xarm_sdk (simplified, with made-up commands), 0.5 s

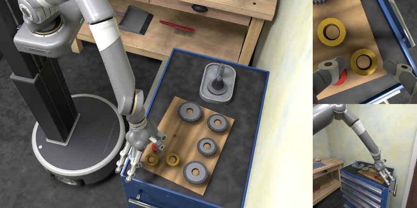R 592 -377 58, 27 -19 -94, -58 -82 0, 61, tips 0 -43 176, 30 122 160, 0 41 178, -30 125 157. Base. Camera 739 -867 1210, -13 52 -84, 97 25 0
arm.set_servo_cartesian([592.1, -377.2, 58.1, -179.9, -19.3, -35.3])
arm.set_gripper_position(339)
arm.move_thumb(0.0, -43.5, 175.8)
arm.move_index(30.3, 121.8, 159.6)
arm.move_middle(0.0, 40.6, 178.4)
arm.move_ring(-30.3, 124.7, 156.9)
base.move(0.0, 0.0, 0.0)

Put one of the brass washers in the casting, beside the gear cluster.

arm.set_servo_cartesian([592.2, -377.1, 40.4, -180.0, -19.5, -35.5])
arm.set_gripper_position(343)
arm.move_thumb(0.0, -43.9, 175.8)
arm.move_index(30.3, 125.8, 155.7)
arm.move_middle(0.0, 40.9, 178.4)
arm.move_ring(-30.3, 124.5, 157.6)
base.move(-0.1, 0.0, 0.0)
